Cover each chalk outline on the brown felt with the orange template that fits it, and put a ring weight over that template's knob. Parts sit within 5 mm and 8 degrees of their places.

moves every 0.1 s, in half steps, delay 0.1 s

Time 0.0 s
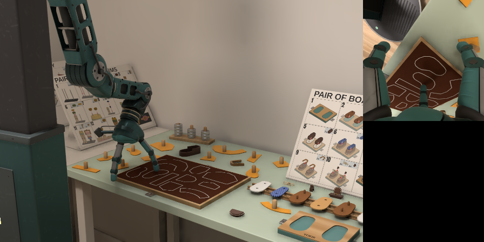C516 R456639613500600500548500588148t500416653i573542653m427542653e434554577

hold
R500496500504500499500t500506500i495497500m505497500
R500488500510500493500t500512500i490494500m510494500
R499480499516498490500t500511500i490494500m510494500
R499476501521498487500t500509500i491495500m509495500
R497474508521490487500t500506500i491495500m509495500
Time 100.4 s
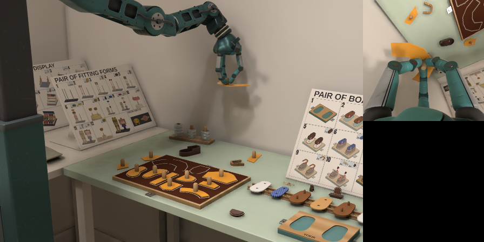C516 R539580678500600499402500522009t500488651i511506651m488507651e473526637

R500468500e498466499
R500468500e498466499
R500474500e498466499
R500482500e498472499
R500490500e498484499
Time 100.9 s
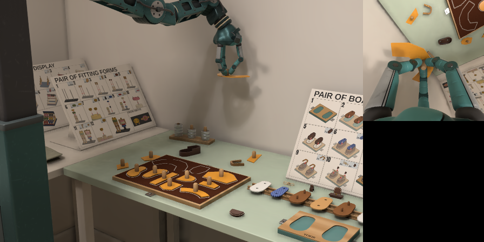C516 R539573678500600499402500522009t500488651i511506651m488507651e473517637

Re498494499
R500500500
hold
hold
R495500496501510498500
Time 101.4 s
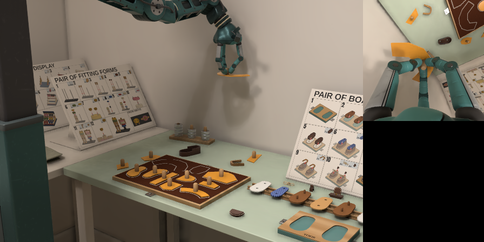C516 R539572678500600499402500522009t500488651i511506651m488507651e473515637

R489506491501524498500
R477516484500546500500
R469522476500566500500
R462530471502582501500
R459534468503586499500
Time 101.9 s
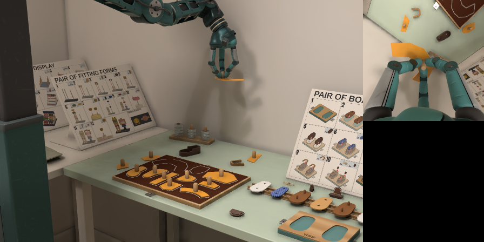C516 R534576674501600500417501556009t500488651i511506651m488507651e471516638

R467528471508570492500
R473520476513550486500
R476518481518538484500
R477516484525534478500
R477518482531530472500
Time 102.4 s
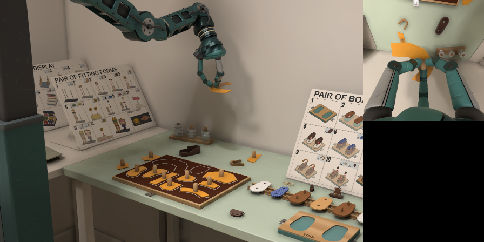C516 R526582668512599510457497590009t500488651i511506651m488507651e466530633

R476518481536530466500
R471526477545538465500
R461534470556550470500
R452544460560562486500
R446554453557572509500
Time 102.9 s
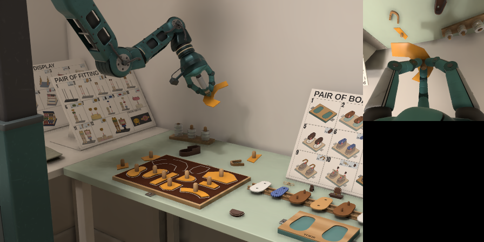C516 R519589662546581535487467593009t500488651i511506651m488507651e448554616

R444562452554574527500
R444566452550574535500
R443568454550574536500
R447568456550574536500
R450570459546574541500
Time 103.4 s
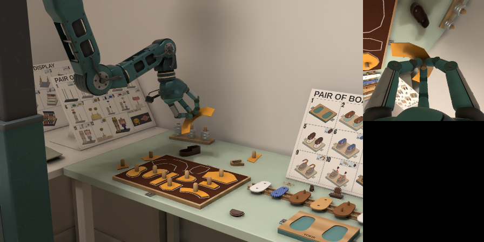C516 R504606650552576538553436555009t500488651i511506651m488507651e434564599

R455572463539574545500
R462574471523568553500
R471574477503558560500
R484560487485542561500
R494546493474526556500
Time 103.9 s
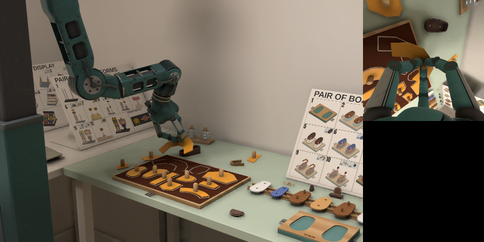C516 R494625642535590525593464498009t500488651i511506651m488507651e431566593

R499536497470514550500
R500528500472506540500
R500524500479502530500
R498530499488500517500
R496538498
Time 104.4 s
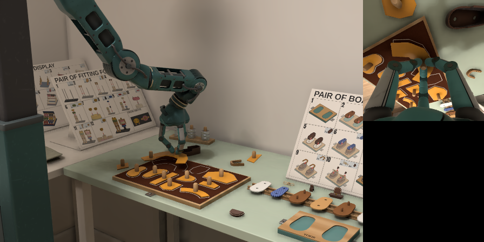C516 R493634640502600501600498492009t500488651i511506651m488507651e454555606

R496530498499500502500
R500516500
hold
hold
hold
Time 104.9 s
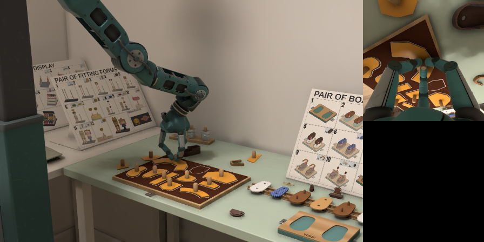C516 R492639640500600500600500492009t500488651i511506651m489507651e460550609

R500502500t500505498i496497498m505497498
Rt500500501i499500500m501500500
R500500500t500499500i501500500m499500500
R500498500t500499500i501501500m499501500
R500494500t500498499i502501499m498501499
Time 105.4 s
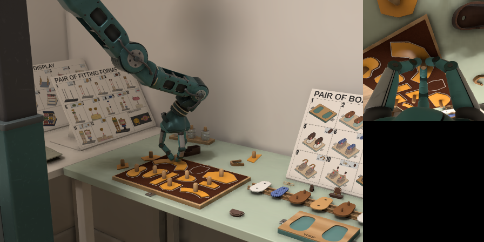C516 R492639640500600501600500492012t500486652i512507652m487507652e460550610

R500490500t500497499i502501499m498501499
R498484499t500491500i508505500m492505500
R498478499t500485501i513507501m487507501
R497472501502500494500i512507501
R494470504507498488500t500492501
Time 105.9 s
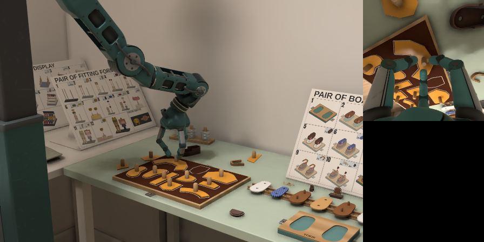C516 R493635640501600501600499492034t500474652i521512652m478513652e458552608

R487476505513498484500
R483480510517496481500
R467480525517494481500
R452478542513488484500
R439486557504484495500
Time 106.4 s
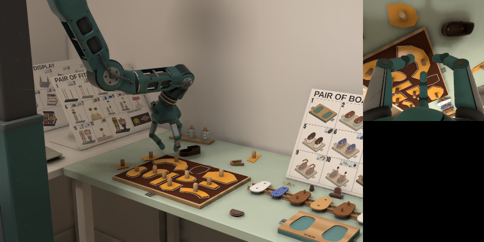C516 R487629645515598513599485495045t500469652i527515652m474515652e443561601

R436498564495482507500
R443510558491484511500
R454516546491486511500
R468520534486490513500
R479520524480494517500
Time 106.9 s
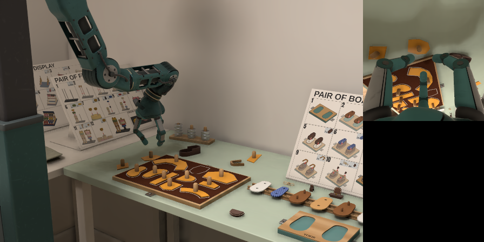C516 R473630658508599510599491510045t500469652i527515652m474515652e439561607

R487522516484498513500
R492526509492498508500
R496522505
R497512501
hold
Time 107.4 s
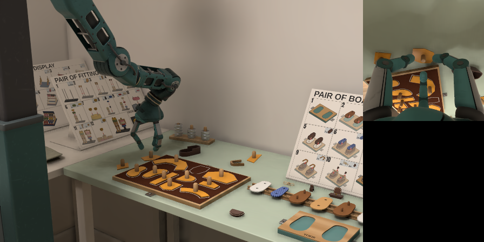C516 R470636661500600500599500512045t500469652i527515652m474515652e446554617

hold
hold
R505490498500506500500
R509478493500518500500
R516474483500538500500
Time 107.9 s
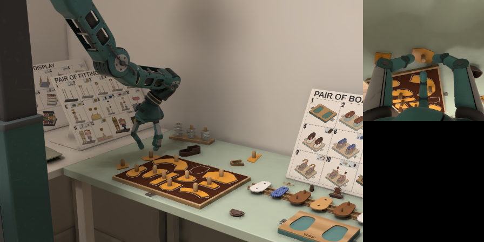C516 R470635661500600501600500509045t500469652i527515652m474515652e446555617

R524474473500558500500
R534478467500576500500
R541482461500588500500
R543488455500592500500
R546492452500592500500
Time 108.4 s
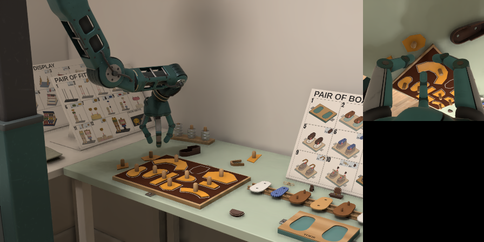C516 R478629653500600500587500450045t500469652i527515652m474515652e443560606

R548496453500592500500
R548502453500592500500
R546508454500590500500
R542512457500588500500
R537514464501580498500
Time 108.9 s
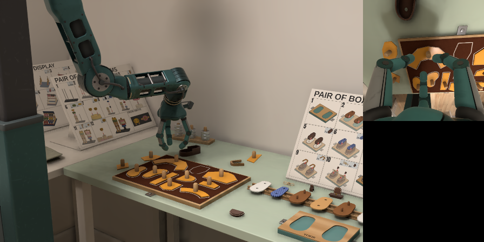C516 R491629641499600500522500402045t500469652i527515652m474515652e437564595

R530518471499568497500
R521526481498550499500
R514530487500532500500
R508522492501516498500
R502514496
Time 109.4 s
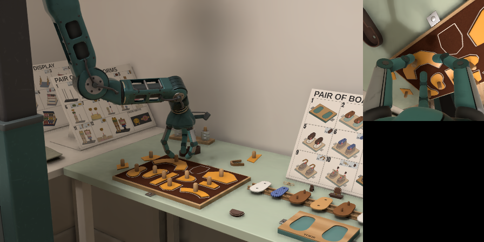C516 R497635635500600500474500403045t500469652i527515652m474515652e434565592

hold
hold
hold
R497490503
R492480508500496500500
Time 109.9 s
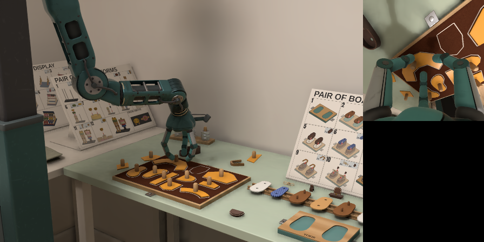C516 R497636635500600500473501404045t500469652i527515652m474515652e433565591

R477470523500490500500
R458466538499484502500
R442472556500476500500
R433482565500472500500
R428494567500470500500
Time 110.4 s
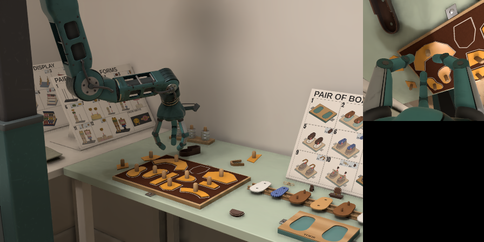C516 R487629644501600500487500401045t500469652i527515652m474515652e429566592

R429504565500470500500
R438516558499474502500
R449526548501478503500
R467530532502486501500
R482530516502492501500
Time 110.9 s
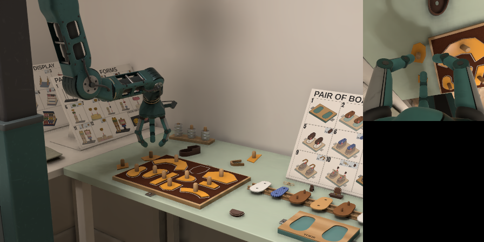C516 R471632659500600500510500401045t500469652i527515652m474515652e427566595

R493522506
R499512502
hold
hold
hold
R499512502t500506500i496498500m504498500
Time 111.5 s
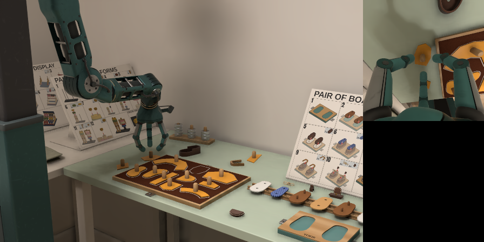C516 R470636660500600500512500401045t500469652i527515652m474515652e427566596

R499526506t500511500i491495500m509495500
R499530506t500512500i491495500m509495500
R501526503t500512500i490494500m510494500
R498518499t500505500i490494500m509495500
Rt500505500i496498500m504498500
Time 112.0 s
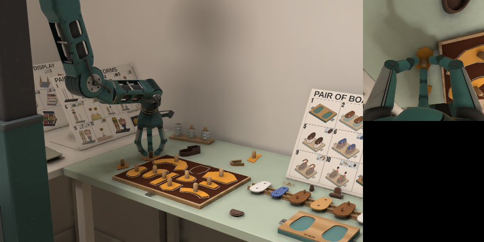C516 R470642661500600500512500401023t500482653i518510652m482510652e428565598

Rt500503500i496498500m504498500
R500500500t500504499i497498499m503498499
Rt500507497i492495496m508495496
R500496500t500510495i488493493m512493493
R500484500t500510494i487493492m513493492
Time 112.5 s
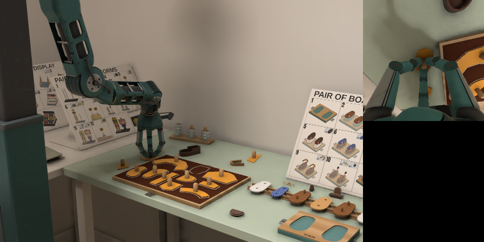C516 R470643661500600500512500401010t500487652i512507652m488507652e429565598

R501472498t500510495
R503460497500494500500i488493493
R507454494498482499500m512493493
R514460488498460499500
R521472481500438500500
